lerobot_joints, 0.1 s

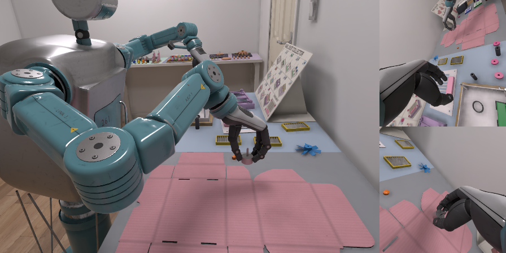R joints 89 42 -69 115 51 -85 59, 570 -146 96, 0 0 -100, 99 15 0, 20, tips 16 27 124, 24 62 125, 6 62 125. L joints 85 93 -54 126 108 -65 -12, 430 330 168, 0 -1 -100, -71 71 -1, 36, tips 15 -21 124, 24 -73 125, 6 -72 125. Torso joints 169. Base. Camera 513 -720 418, -13 91 -39, 99 11 -6
{"right_j1.pos": 89.3, "right_j2.pos": 41.8, "right_j3.pos": -69.3, "right_j4.pos": 114.8, "right_j5.pos": 51.2, "right_j6.pos": -85.1, "right_j7.pos": 58.8, "right_grip.pos": 21, "right_thumb_x.pos": 15.9, "right_thumb_y.pos": 27.2, "right_thumb_z.pos": 124.1, "right_index_x.pos": 23.7, "right_index_y.pos": 62.4, "right_index_z.pos": 125.4, "right_middle_x.pos": 5.6, "right_middle_y.pos": 62.2, "right_middle_z.pos": 125.3, "left_j1.pos": 84.8, "left_j2.pos": 93.3, "left_j3.pos": -53.9, "left_j4.pos": 125.6, "left_j5.pos": 107.7, "left_j6.pos": -65.4, "left_j7.pos": -11.9, "left_grip.pos": 38, "left_thumb_x.pos": 14.8, "left_thumb_y.pos": -21.4, "left_thumb_z.pos": 124.3, "left_index_x.pos": 24.3, "left_index_y.pos": -72.7, "left_index_z.pos": 125.1, "left_middle_x.pos": 6.1, "left_middle_y.pos": -72.4, "left_middle_z.pos": 125.2, "t1.pos": 168.9, "forward.pos": 0.0, "left.pos": 0.0, "turn_left.pos": 0.0}

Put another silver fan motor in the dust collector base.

{"right_j1.pos": 91.0, "right_j2.pos": 37.0, "right_j3.pos": -71.3, "right_j4.pos": 119.8, "right_j5.pos": 51.0, "right_j6.pos": -88.8, "right_j7.pos": 64.0, "right_grip.pos": 5, "right_thumb_x.pos": 16.8, "right_thumb_y.pos": 44.1, "right_thumb_z.pos": 119.2, "right_index_x.pos": 22.4, "right_index_y.pos": 54.4, "right_index_z.pos": 123.0, "right_middle_x.pos": 5.9, "right_middle_y.pos": 54.0, "right_middle_z.pos": 121.7, "left_j1.pos": 84.8, "left_j2.pos": 93.3, "left_j3.pos": -53.9, "left_j4.pos": 125.7, "left_j5.pos": 107.7, "left_j6.pos": -65.4, "left_j7.pos": -12.0, "left_grip.pos": 38, "left_thumb_x.pos": 14.8, "left_thumb_y.pos": -21.5, "left_thumb_z.pos": 124.3, "left_index_x.pos": 24.3, "left_index_y.pos": -72.8, "left_index_z.pos": 125.0, "left_middle_x.pos": 6.1, "left_middle_y.pos": -72.5, "left_middle_z.pos": 125.1, "t1.pos": 168.8, "forward.pos": -0.1, "left.pos": 0.0, "turn_left.pos": 0.0}
